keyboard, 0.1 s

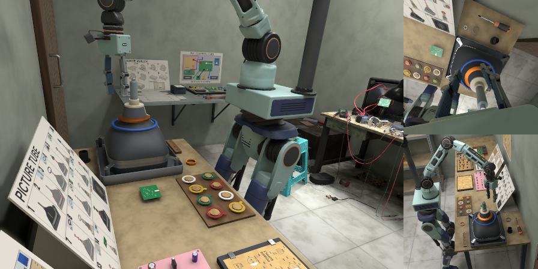R -287 178 900, 1 100 0, -87 1 50, 56. Base. Camera 480, 2 34 94, 100 -6 0

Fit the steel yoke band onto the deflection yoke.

> a12 f14 s11 e4
